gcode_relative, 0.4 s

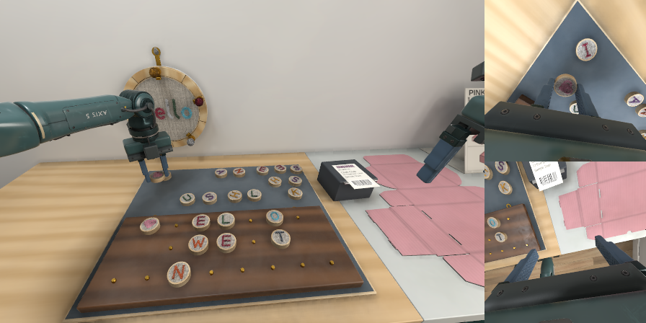R 352 -382 229, 13 -1 -99, 0 -100 1, 110. L 605 211 72, -1 0 -100, 47 -88 0, 41. Base. Camera 119 -6 412, 85 -6 -53, -7 -100 0

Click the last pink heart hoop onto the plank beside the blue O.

T2 G91 G1 X-34.4 Y-83.7 Z9.3 A0.2 B-0.1 C9.3 S30.4
